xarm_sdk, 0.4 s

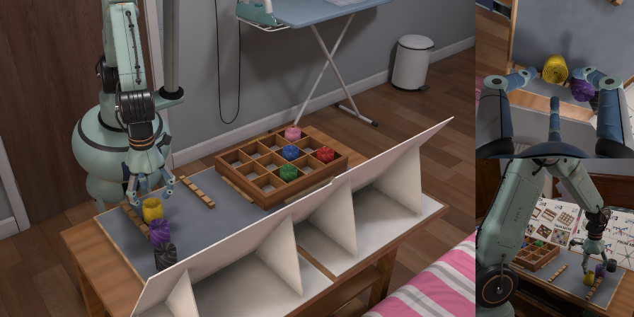R 380 -137 100, 0 0 -100, 99 -13 0, 64, tips 0 -40 146, 34 20 146, -35 20 146. Base. Camera 1299 -524 869, -67 48 -56, 59 80 -1
arm.set_servo_cartesian([379.9, -137.3, 100.4, 179.9, 0.1, 82.7])
arm.set_gripper_position(382)
arm.move_thumb(0.0, -40.2, 146.3)
arm.move_index(34.4, 19.9, 146.4)
arm.move_middle(-34.5, 19.9, 146.4)
base.move(0.0, 0.0, 0.0)

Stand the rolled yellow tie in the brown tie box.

arm.set_servo_cartesian([381.0, -135.9, 76.0, 179.9, 0.2, 82.7])
arm.set_gripper_position(384)
arm.move_thumb(0.0, -40.3, 146.3)
arm.move_index(34.7, 20.0, 146.4)
arm.move_middle(-34.8, 20.0, 146.5)
